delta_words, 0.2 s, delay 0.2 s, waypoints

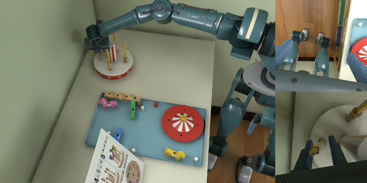R -194 985 951, -3 90 43, 100 -1 8, 31. L 420 810 392, 0 100 0, -91 0 40, 110. Base. Camera 1870, -1 82 58, 100 1 0

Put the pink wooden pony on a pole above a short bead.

R up 60 tipaway 0 B500500500
